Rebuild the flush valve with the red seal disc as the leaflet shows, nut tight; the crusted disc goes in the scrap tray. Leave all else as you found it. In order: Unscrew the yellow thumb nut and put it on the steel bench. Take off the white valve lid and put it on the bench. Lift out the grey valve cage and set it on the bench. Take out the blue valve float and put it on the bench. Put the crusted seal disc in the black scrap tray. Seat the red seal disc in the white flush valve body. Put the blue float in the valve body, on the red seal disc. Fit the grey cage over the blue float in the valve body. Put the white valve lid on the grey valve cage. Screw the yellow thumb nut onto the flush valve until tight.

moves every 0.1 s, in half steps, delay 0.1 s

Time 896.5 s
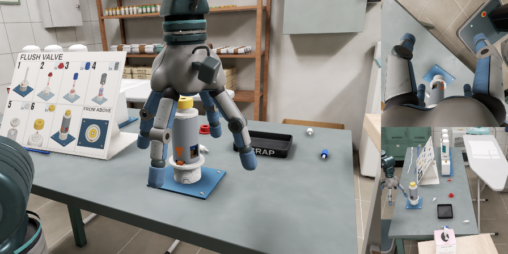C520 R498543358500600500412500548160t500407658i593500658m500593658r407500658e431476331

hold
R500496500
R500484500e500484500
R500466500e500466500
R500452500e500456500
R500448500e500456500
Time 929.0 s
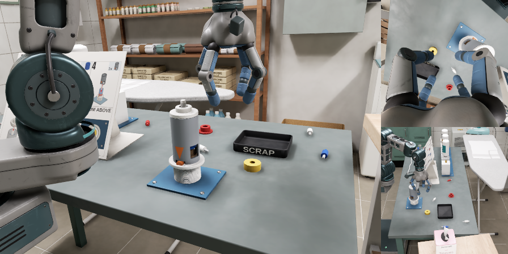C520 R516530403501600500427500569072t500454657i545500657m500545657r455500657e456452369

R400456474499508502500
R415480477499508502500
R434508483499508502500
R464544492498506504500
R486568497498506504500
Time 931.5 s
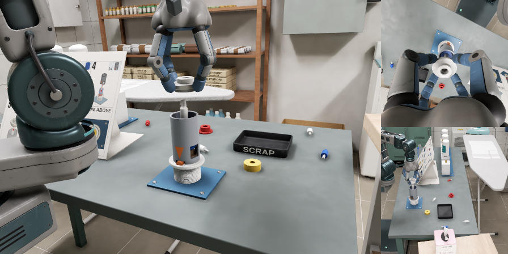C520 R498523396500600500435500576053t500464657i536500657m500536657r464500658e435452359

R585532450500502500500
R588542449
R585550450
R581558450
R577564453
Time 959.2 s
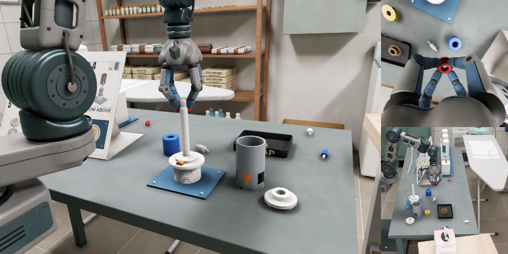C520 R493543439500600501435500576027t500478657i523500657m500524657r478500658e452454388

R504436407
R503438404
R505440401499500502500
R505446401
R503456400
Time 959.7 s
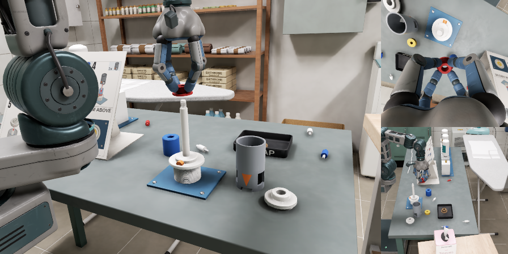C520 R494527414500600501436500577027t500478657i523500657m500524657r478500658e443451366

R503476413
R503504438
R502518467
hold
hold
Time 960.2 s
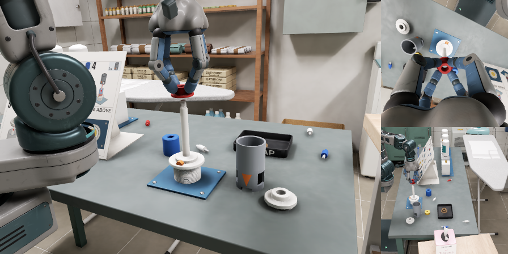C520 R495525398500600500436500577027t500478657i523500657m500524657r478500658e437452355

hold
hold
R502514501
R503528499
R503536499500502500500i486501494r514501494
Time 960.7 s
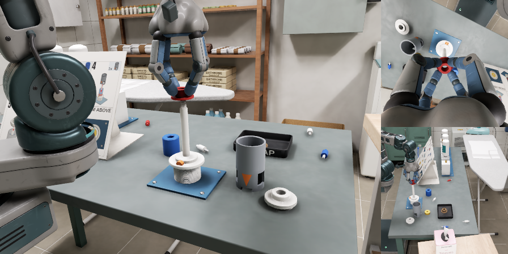C520 R495527398500600500436500577027t500478657i523500657m500524657r478500658e437452356

R500538500i486501494r514501494
R500554500i486501494r514501494
R500574500i486501494m501486494r514501494
R500592500i486501494m501486494r514501494
R500598500i486501494m501486494r514502494
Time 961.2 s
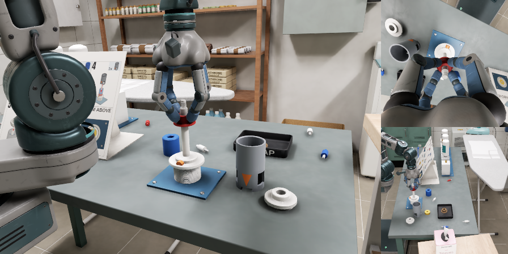C520 R495542398499600500437500577027t500478657i523500657m500524657r478500658e440452357

R500582500i486502494m501486494r514502494
R500556500i486502494m501486494r514502494
R500526500i486502494m501486494r514502494
Ri486502494m501486494r514502494
Ri486502494m501486494r514502494
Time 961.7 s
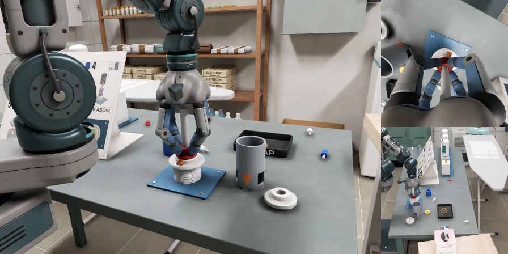C520 R495557398500600500437500577027t500478657i523500657m500524657r478500658e447451363

Ri486502494m501486494r514502494
Rt500507497i486502494m501486494r514502494
R500502500500498500500t500504498i493501497m500493497r507501497
R500502500500496500500t500501500i501500500m500501500r501500500
Rt500498500i502500500m500502500r498500500
Rt500496500i504500500m500504500r496500500
R500486500t500489500i510500500m500510500r488500500
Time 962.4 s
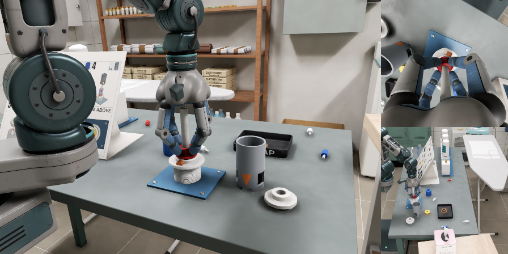C520 R495557398500600500435500576031t500476657i526500658m500526657r476500658e447451363

R500458500t500485500i514500500m500513500r485500500
R500426500i511500500m500510500
R498402499t500494500i506500500m500505500r494500499
R500388500
R500382500
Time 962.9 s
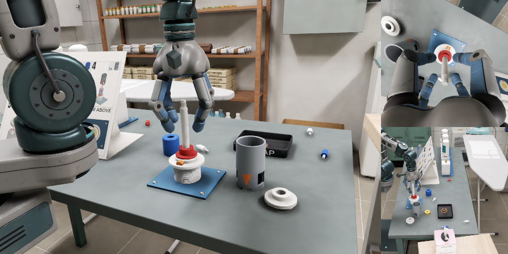C520 R495541398500600500435500576058t500461657i539500658m500539657r461500658e441452358

R497390505
R494404515
R488442535
R482494560499502502500
R477538578
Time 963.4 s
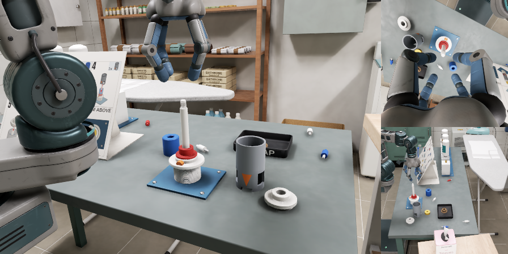C520 R493519404500600500436500577058t500461657i539500658m500539657r461500657e437452358

R475568582
R475582577
R476588571
R478590567
R478594563
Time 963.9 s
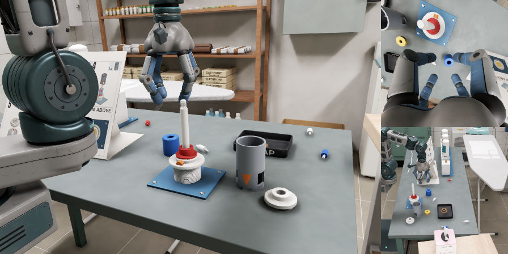C520 R487538423499600499436500577058t500461657i539500658m500539657r461500657e442451369

R482588551
R487574538
R493550521
R498522508
hold
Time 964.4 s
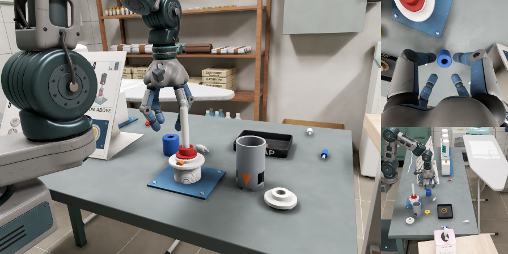C520 R483556433499600499436500577058t500461657i539500658m500539657r461500657e448452383

hold
R500500500
R500506500
R500528500
R502552501
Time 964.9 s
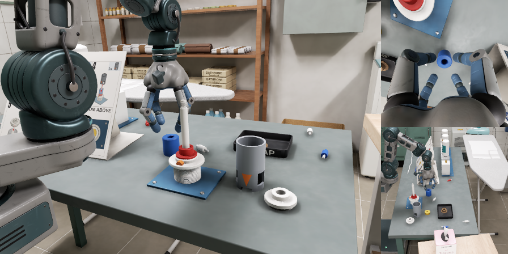C520 R484557433500600500436500577058t500461657i539500658m500539657r461500657e448452383

R501560503
R500550500
R498528499
hold
hold
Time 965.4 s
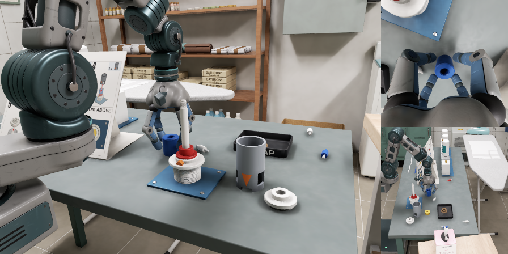C520 R484569433499600500436500577058t500461657i539500658m500539657r461500657e453454390

hold
Rt500511500i488500500m500488500r511500500
R502500501500498500500
Rt500512500i487500500m500488500r511500500
R500500500t500509500i488500500m500492500r512500500
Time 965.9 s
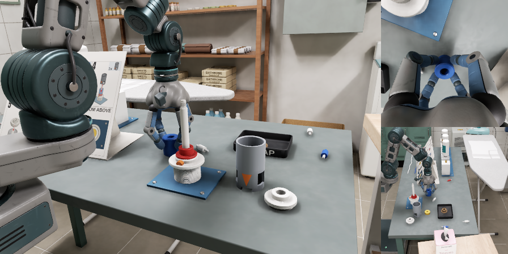C520 R484569433500600500435500576041t500470658i530500658m500530658r469500657e453454390

Rt500503498i494500497m500494497r504500498
R498498499t500508495i486500493m500485493r513500494
R499474497t500514493i478500488m500477488r521500489
R503444495t500515493i476500488m500476488r522500489
R507416483i477500489
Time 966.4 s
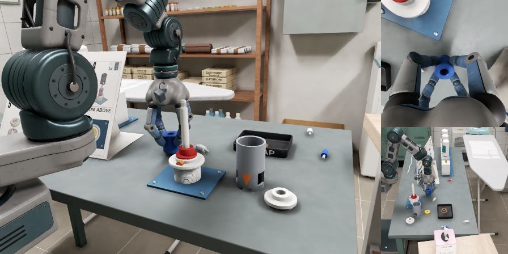C520 R484563433500600500435500576038t500472657i528500658m500528657r471500657e451453386

R510400472m500477489
R513394459t500514494
R515396451
R517402441
R520406436
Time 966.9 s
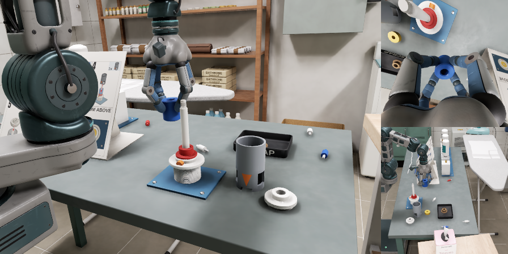C520 R487539423500600501435500576037t500472657i528500658m500528658r472500657e443451372

R522412428498502499500
R524420425
R526436421499502502500
R526456421
R520492441
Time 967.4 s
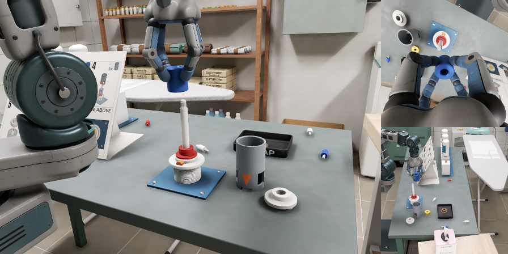C520 R493519404500600501436500577037t500472657i528500658m500528658r472500657e437452359

R511522467
R504524488
hold
hold
hold
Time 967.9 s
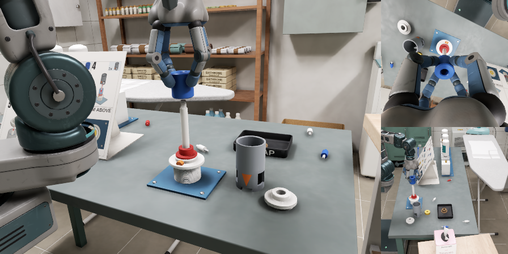C520 R495521398500600500436500577037t500472657i528500658m500528658r472500657e436452356

hold
R500512500
R500526500
R500534500
R500534500
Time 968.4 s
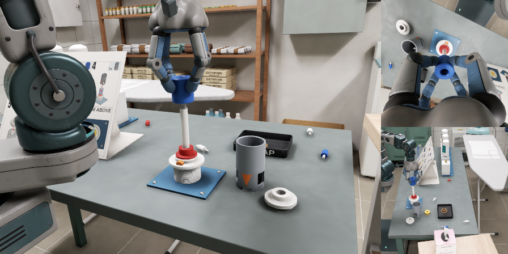C520 R495525398500600500436500577037t500472657i528500658m500528658r472500657e436452356

R498544499
R500558500
R500576500
R500584500
R497570501
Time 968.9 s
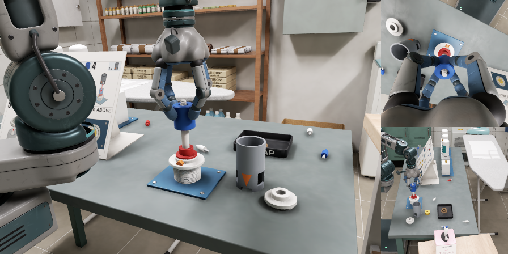C520 R495540398499600500436500577037t500472657i528500658m500528658r472500657e439452357

R499548502
R500524500
hold
hold
R500502500500498500500t500510496i482500492m500482492r516500493
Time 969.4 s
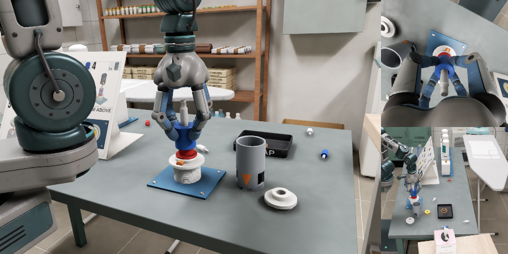C520 R495549398500600500436500577037t500472657i528500658m500528657r472500657e442451360

R500502500500496500500t500503499i494500498m500494498r506500498
Rt500499500i501500500m500501500r499500500
R500498500t500497500i503500500m500503500r497500500
R500476500t500495500i505500500m500505500r495500500
R500450500t500483500i518500499m500518499r483500500
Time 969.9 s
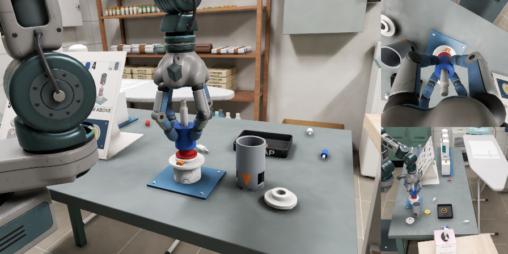C520 R495548398500600500435500576043t500469657i531500658m500531658r469500657e442451360

R500422500t500486500i515500499m500515499r485500500
R499408502t500491500m500510500r490500500
R499408502i503500500
R503420499
R523446494499502502500
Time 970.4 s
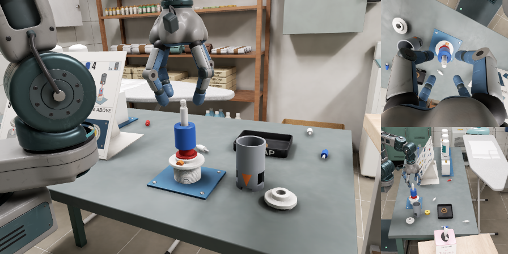C520 R495526398500600501435500576072t500454657i546500657m500546658r454500657e436452356

R547472489
R573500482
R588518479
R594536477
R591548478499502497500
